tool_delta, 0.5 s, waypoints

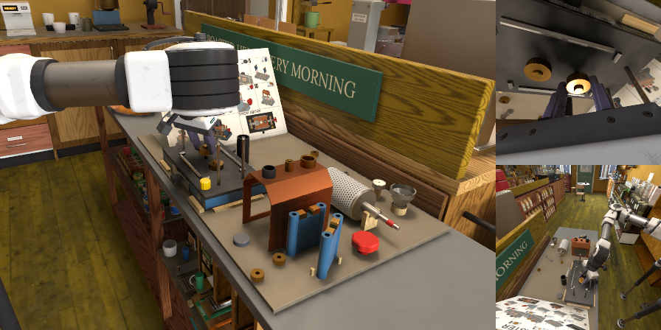R -104 406 890, 19 92 33, -86 0 50, 37. Base. Camera 494, 1 46 89, 100 -2 0

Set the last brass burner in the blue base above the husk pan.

R504498509500500500463
